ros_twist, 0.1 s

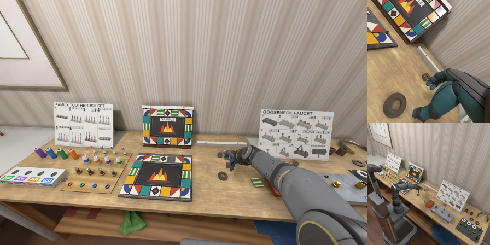R 454 -42 85, 3 0 -100, 99 12 3, 53, tips 13 6 105, 18 72 105, 4 72 105. Base. Camera 28 165 616, 83 6 -55, 7 -100 0

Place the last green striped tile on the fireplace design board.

twist: {linear: {x: -0.069, y: -0.230, z: 0.001}, angular: {x: 0.01, y: 0.07, z: 0.08}}
gripper: {position: 0.054}
thumb: {thumb_x: 0.000, thumb_y: 0.000, thumb_z: 0.000}
index: {index_x: 0.000, index_y: 0.000, index_z: 0.000}
middle: {middle_x: 0.000, middle_y: 0.000, middle_z: 0.000}
cmd_vel: {linear: {x: 0.000, y: 0.000}, angular: {z: 0.00}}
